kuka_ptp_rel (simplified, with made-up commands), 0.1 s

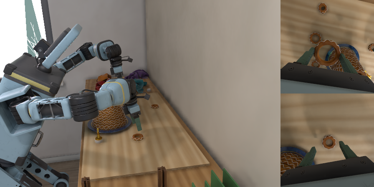R joints 135 40 -101 100 -88 79 50, 566 -191 85, 19 3 -98, 16 -99 0, 77. L joints 147 31 -97 97 -76 90 62, 530 131 199, 18 0 -98, -5 -100 -1, 82. Torso joints 358. Base. Camera 410 -1366 652, 14 94 -32, 99 -16 -4

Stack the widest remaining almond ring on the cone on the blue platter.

R: PTP_REL {A1 -0.32, A2 -0.10, A3 -0.34, A4 -0.09, A5 -0.45, A6 -0.24, A7 0.22}
R: GRIP(72.7)
L: PTP_REL {A1 1.09, A2 -2.22, A3 0.79, A4 0.54, A5 1.67, A6 0.36, A7 2.39}
L: GRIP(78.0)
SET_torso({t1 -1.3})
